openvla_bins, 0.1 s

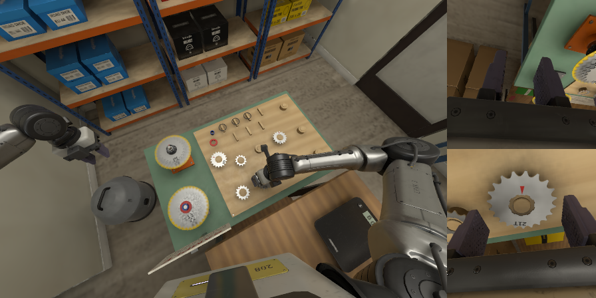R 177 121 632, 0 36 93, 93 -35 14, 92. L -429 21 511, 9 49 86, 85 -48 19, 37. Base. Camera 687, 0 -36 -93

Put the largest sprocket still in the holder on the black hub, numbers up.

128 130 133 128 128 127 249 128 128 128 128 128 128 100 128 128 128
